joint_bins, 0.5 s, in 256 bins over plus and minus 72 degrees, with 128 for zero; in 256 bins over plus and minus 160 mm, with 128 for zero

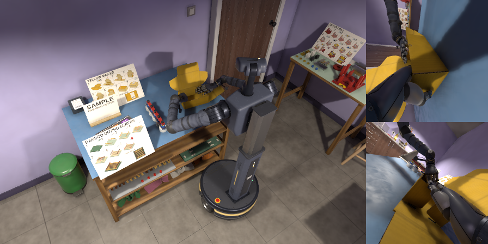R joints 44 29 -52 61 121 -59 -90, 579 -81 838, 8 50 -86, 9 86 51, 29, tips 54 104 73, 27 143 97, 4 154 102, -18 145 97, -40 123 85. L joints 42 39 -55 86 81 -40 -87, 615 138 853, 64 -7 -77, 12 99 0, 7, tips 15 -39 122, 21 -60 125, 4 -62 124, -12 -62 122, -28 -61 109. Torso joints 724. Base. Camera -803 984 2397, 58 -35 -74, -52 -85 0

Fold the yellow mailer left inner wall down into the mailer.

128 128 128 128 128 128 128 85 122 130 128 128 128 128 128 128 128 128 128 128 128 128 128 128 128 128 128 128 128 128 40 127 134 130 128 125 129 128 128 129 128 128 128 128 126 128 128 128 128 128
